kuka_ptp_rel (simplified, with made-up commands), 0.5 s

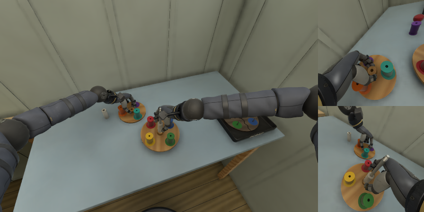R joints 86 34 -111 110 44 -39 80, 495 -7 97, -12 26 -96, 91 42 0, 43, tips 15 18 124, 24 76 126, 6 76 125, -10 41 61, -22 40 55. L joints 63 36 -82 68 87 -35 9, 648 154 26, -12 -29 -95, -93 37 0, 23, tips 16 -27 124, 24 -65 125, 6 -66 125, -10 -40 64, -21 -40 58. Torso joints 720. Base. Head 0 48. Camera 129 0 630, 67 0 -74, 0 -100 0

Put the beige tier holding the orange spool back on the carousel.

R: PTP_REL {A1 1.88, A2 0.65, A3 0.41, A4 1.30, A5 2.27, A6 -0.77, A7 -0.84}
R: GRIP(44.5)
R: SET_ring({ring_x 0.1, ring_y 0.4, ring_z 4.3})
R: SET_little({little_x -0.7, little_y 0.6, little_z 1.1})
L: PTP_REL {A1 0.99, A2 0.82, A3 0.07, A4 1.71, A5 -0.76, A6 -0.98, A7 1.63}
L: GRIP(8.2)
L: SET_thumb({thumb_x -0.9, thumb_y 3.8, thumb_z 0.5})
L: SET_index({index_x -0.3, index_y -1.2, index_z -0.5})
L: SET_ring({ring_x 0.0, ring_y 0.1, ring_z -2.6})
L: SET_little({little_x 0.4, little_y -0.1, little_z -3.0})
